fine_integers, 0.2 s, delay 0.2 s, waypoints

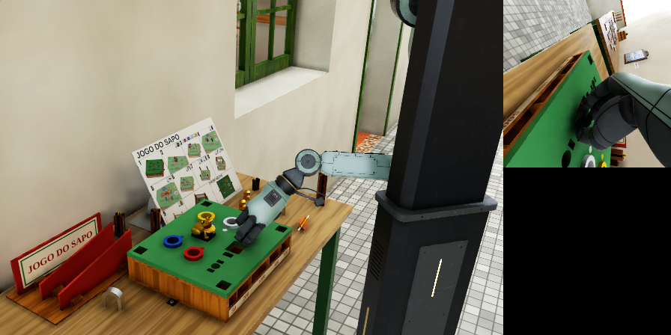R 156 367 116, 38 37 -85, -67 74 2, 24, tips 19 34 148, 30 77 150, 8 77 150, -14 48 79. Base. Camera -943 705 857, 87 -27 -42, -28 -96 4
15572,36711,11622,-9387,24403,2986,2412,1915,3419,14831,3048,7738,14974,788,7744,14956,-1370,4829,7944,0,0,0

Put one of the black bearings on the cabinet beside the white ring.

15114,36339,11654,-8742,22733,3694,2429,1920,3372,14834,3044,7728,14970,867,7741,14931,-1375,4837,7915,-18,0,-6
